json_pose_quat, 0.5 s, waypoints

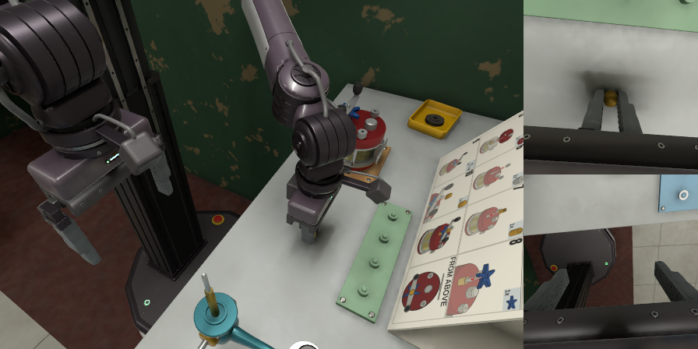R 209 -244 177, 0 0 -100, 0 -100 0, 110. L 374 -41 15, 0 0 -100, 0 -100 0, 17. Base. Camera 485 -369 489, -39 60 -70, 86 51 -3
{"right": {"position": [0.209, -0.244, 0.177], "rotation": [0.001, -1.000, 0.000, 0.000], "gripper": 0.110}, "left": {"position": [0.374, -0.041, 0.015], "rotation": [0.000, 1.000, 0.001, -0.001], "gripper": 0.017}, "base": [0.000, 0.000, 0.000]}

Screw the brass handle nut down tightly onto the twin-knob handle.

{"right": {"rotation": [0.000, -1.000, 0.000, -0.001]}, "left": {"position": [0.374, -0.041, 0.034], "rotation": [-0.001, 0.995, 0.101, -0.001], "gripper": 0.000}}
